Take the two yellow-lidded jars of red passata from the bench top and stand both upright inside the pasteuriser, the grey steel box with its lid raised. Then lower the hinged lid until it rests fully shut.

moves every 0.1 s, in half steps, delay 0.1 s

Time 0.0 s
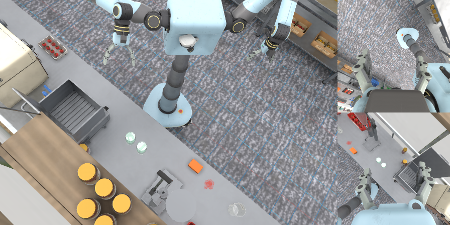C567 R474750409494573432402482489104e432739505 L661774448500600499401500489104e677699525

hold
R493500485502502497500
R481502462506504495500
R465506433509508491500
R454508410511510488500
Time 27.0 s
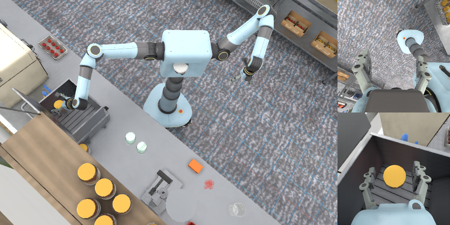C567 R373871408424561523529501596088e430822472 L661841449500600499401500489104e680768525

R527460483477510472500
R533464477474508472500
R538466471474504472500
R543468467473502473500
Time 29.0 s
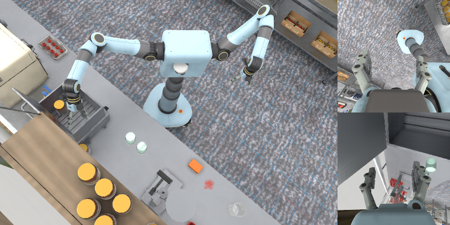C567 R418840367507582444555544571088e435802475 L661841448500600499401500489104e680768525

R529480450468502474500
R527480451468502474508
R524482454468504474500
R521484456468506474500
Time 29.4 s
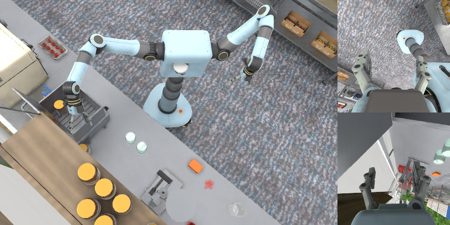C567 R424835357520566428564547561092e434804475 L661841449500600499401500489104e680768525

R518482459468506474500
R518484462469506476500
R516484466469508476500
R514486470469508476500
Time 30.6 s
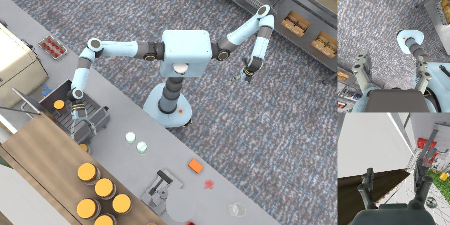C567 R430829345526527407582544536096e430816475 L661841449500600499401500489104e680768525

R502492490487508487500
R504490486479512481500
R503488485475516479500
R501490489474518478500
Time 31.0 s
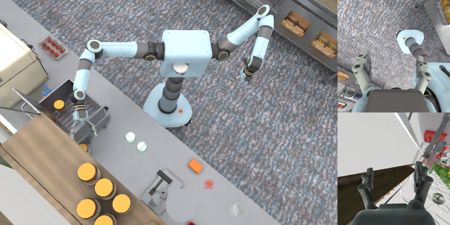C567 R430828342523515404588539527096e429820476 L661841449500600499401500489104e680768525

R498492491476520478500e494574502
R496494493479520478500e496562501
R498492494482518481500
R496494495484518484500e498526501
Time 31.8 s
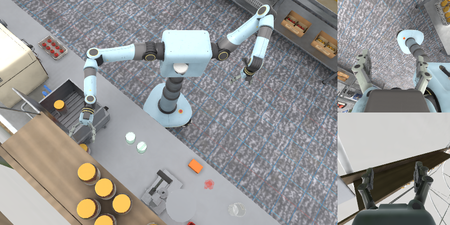C567 R427826340489486402598512488096e428846475 L661841449500600499401500489104e680768525

R486504496495532478500
R486502496496534480500
R486500496499534480500
R488500495500534479500
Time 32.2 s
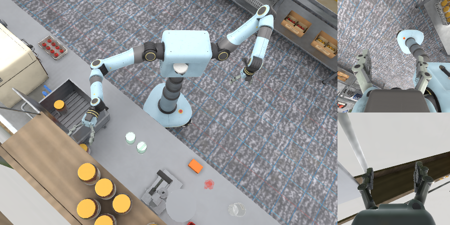C567 R424827340465487407594497465096e435865466 L661841449500600499401500489104e680768525

R488498492505532478500
R489496491506532476500
R493494488509532477500
R494494487509532477500
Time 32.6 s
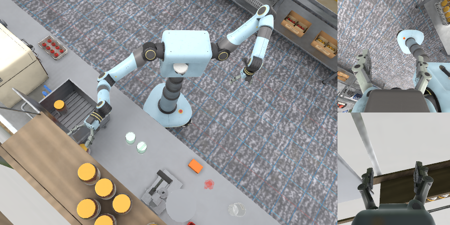C567 R422826338447497415584486448096e444873454 L661841449500600499401500489104e680768525

R496492485512530477500
R497490487514530476500
R499488490516528476500
R501488492516528476500
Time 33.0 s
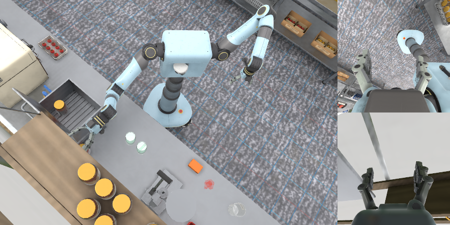C567 R421825335431517430567478429096e463872431 L661841448500600499401500489104e680768525

R500488494518528477500
R502486496519530479500
R504484499520530480500
R507482502520528480500
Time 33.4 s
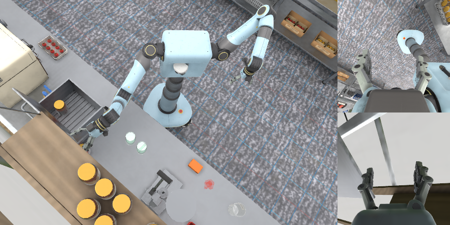C567 R421822333424537447548479415096e476859418 L661841448500600499401500489104e680768525

R509480508521528482500
R512478511524528485500
R517474514525528487500
R520474517525526489500
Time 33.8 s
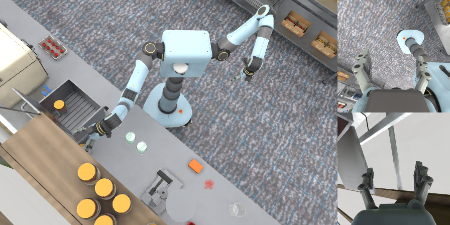C567 R423819335421552467532488406096e484845412 L661841449500600499401500489104e680768525

R518476519520522493500
R513482515516514497500
R508490509509508498500
hold
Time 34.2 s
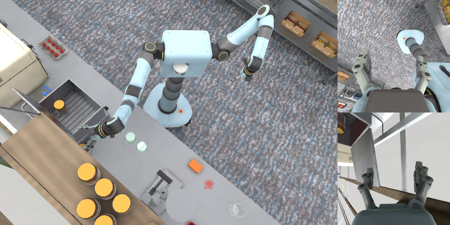C567 R427815338421559485518500402096e490827410 L661841449500600499401500489104e680768525

hold
hold
hold
R500504500 L500502500
R500512500e499514498 L500512500e499508496
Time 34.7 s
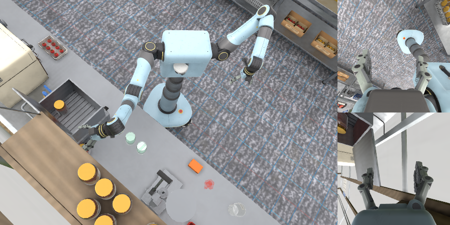C567 R427815338421560486517500402096e491825410 L661841449500600499401500489104e680768525

R499524498e499528496 L500524500e502522496
R499538498e499542496 L500536500e502536496
R500546500e498556494 L500544500e505546496
R500556500e496566493 L500554500e510552494
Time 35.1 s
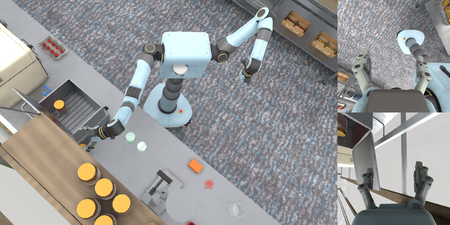C567 R427822338421560486518500402096e490833409 L661848448500600499401500489104e681775524

R500552500e498562494 L500550500e510552494
R500544500e498554494 L501544502502500499500e506548495
R498538501e499546493 L501538502e502544499
R498540501e498548494 L501540502e503546497
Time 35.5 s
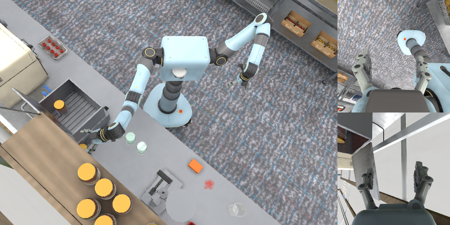C567 R427831337421560486518500402096e490843408 L661857448500600500401500489104e682782523

R500540500e499548493 L500540500e504548499
R500542500e499552493 L500542500e506550498
R501542502e499552493 L500540500e504550499
R500544503502500499500e498554491 L498542501e509552498
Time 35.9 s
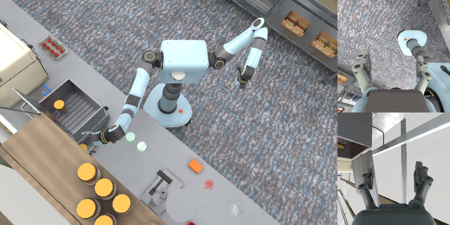C567 R427840337421560486518500402096e490853407 L661865448501600500401501490104e683792523

R500540500e498550491 L498540501e507550499
R500540500e498550491 L500542500501500502500e509550498
R500540500e498554491 L500542500e507552496
R500544500e498558491 L500544500500500500500e509556498
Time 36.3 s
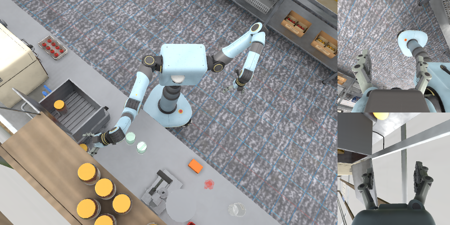C567 R427849337421560486518500402096e489863405 L661874448500600500401500490104e685802523

R498544501e498558491 L500544500e507554499
R500542503e498558491 L500544503e510556499
R500542503e498556491 L500544503e510556499
R500540503e497554490 L500540503e508556501
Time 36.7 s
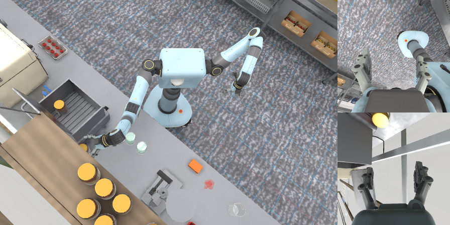C567 R427859337421560486518500402096e489878403 L661884448500600500401500489104e687816523

R500532503e497546490 L500532500e500550503
R500520503e498534491 L498522501e495540507
R500504503498500501500 L500510503
hold
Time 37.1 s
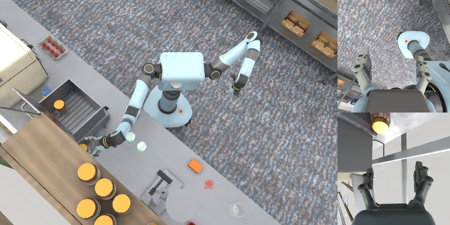C567 R427864338421560486518500402096e488884401 L661889448500600500401500490104e687823523

hold
hold
R499504498
hold
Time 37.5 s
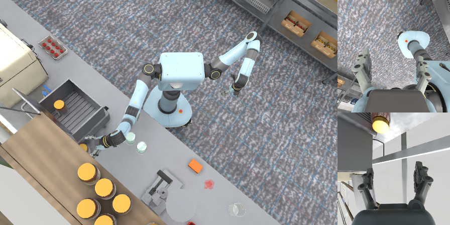C567 R427863338421559486518500402096e488885401 L661889448500600500401500489104e686824524

R498508501500504497500
R497528505499510496500
R495552507500518494500
R494574508501526492500
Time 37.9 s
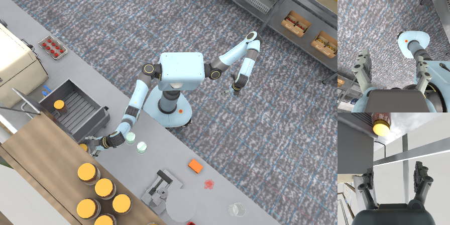C567 R426867338422561489513499401096e488885401 L661889449500600500401500490104e686824523

R495582509499530490500
R496584514499530490500
R497586515499532490500
R497586515499532490500
